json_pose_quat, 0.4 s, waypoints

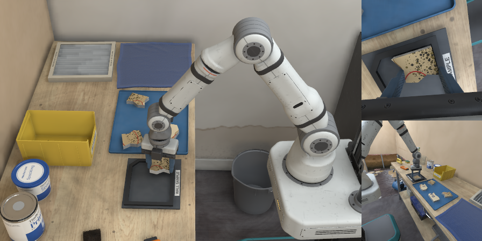R 542 -38 43, 0 -1 -100, -96 29 0, 64. Base. Camera 539 1018 1237, -4 -73 -68, -100 5 1
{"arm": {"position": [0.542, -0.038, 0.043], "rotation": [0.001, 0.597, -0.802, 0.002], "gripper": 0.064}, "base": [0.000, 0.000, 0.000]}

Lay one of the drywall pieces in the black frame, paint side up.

{"arm": {"position": [0.540, -0.039, 0.032], "gripper": 0.054}}
